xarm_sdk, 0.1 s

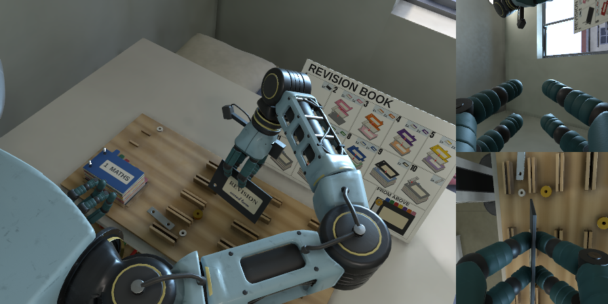R 432 -202 199, -31 16 -94, 94 -10 -33, 0, tips 19 -5 130, 19 7 131, -19 6 131, -19 -6 131. L 291 42 130, 75 -36 56, 59 -3 -81, 17, tips 19 16 131, 19 -16 131, -19 -17 131, -19 16 131. Base. Camera -67 -373 897, 60 24 -77, 47 -88 9
right.set_servo_cartesian([431.8, -202.5, 198.8, -160.5, -7.0, 81.5])
right.set_gripper_position(0)
right.move_thumb(18.6, -5.1, 130.5)
right.move_index(18.6, 7.2, 131.1)
right.move_middle(-18.6, 6.4, 131.1)
right.move_ring(-18.6, -6.0, 130.6)
left.set_servo_cartesian([291.4, 42.5, 130.5, -55.4, 11.0, -108.4])
left.set_gripper_position(126)
left.move_thumb(18.7, 16.5, 130.9)
left.move_index(18.6, -16.3, 130.7)
left.move_middle(-18.6, -16.5, 131.0)
left.move_ring(-18.6, 16.3, 130.7)
base.move(0.0, 0.0, 0.0)

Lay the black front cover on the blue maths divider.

right.set_servo_cartesian([415.7, -137.6, 201.8, -153.2, -9.6, 78.9])
right.move_thumb(18.5, 18.0, 115.3)
right.move_index(18.6, -26.8, 105.9)
right.move_middle(-18.6, -28.0, 105.1)
right.move_ring(-18.6, 26.6, 105.9)
left.set_servo_cartesian([288.2, 47.2, 134.7, -49.9, 14.6, -109.2])
left.set_gripper_position(131)
left.move_index(18.6, -16.6, 130.0)
left.move_middle(-18.6, -16.8, 131.1)
left.move_ring(-18.6, 16.5, 130.7)
base.move(-0.1, 0.0, 0.0)
